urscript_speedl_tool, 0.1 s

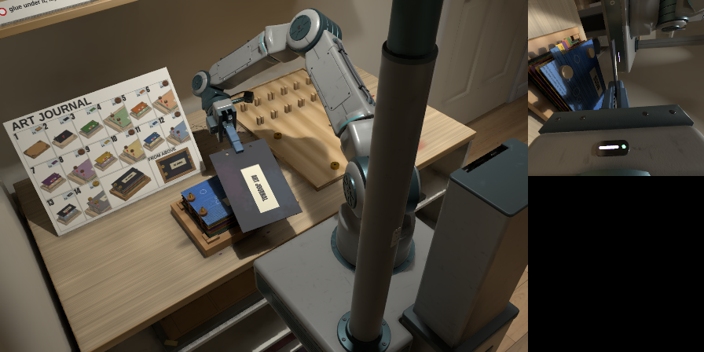R -101 707 904, 37 30 -88, 11 -95 -28, 3. Base. Camera 863, -4 66 75, 100 5 0

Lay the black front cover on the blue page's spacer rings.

speedl(in_tool([-0.046, 0.006, 0.016, 0.25, 0.64, -0.06]), a=5)
rq_move(255)
set_base([0.000, 0.000, 0.00])
